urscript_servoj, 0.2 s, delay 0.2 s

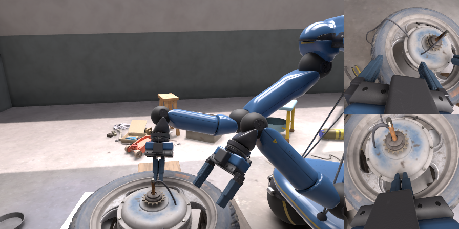R joints -5 50 55 34 -94 -69, 718 -35 359, 10 56 -82, 99 -17 0, 8. L joints -23 17 118 -32 -101 32, 581 124 404, 63 29 -72, 42 -91 0, 94. Torso joints 37. Camera 721 665 785, -8 -96 -28, -100 9 -3
servoj([-0.0894, 0.8720, 0.9623, 0.5866, -1.6393, -1.2128]) # right
rq_move(234) # right
servoj([-0.4088, 0.2986, 2.0626, -0.5515, -1.7548, 0.5635]) # left
rq_move(0) # left
set_torso([0.037])

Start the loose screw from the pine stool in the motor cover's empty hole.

servoj([-0.0904, 0.8727, 0.9523, 0.5855, -1.6299, -1.2169]) # right
rq_move(254) # right
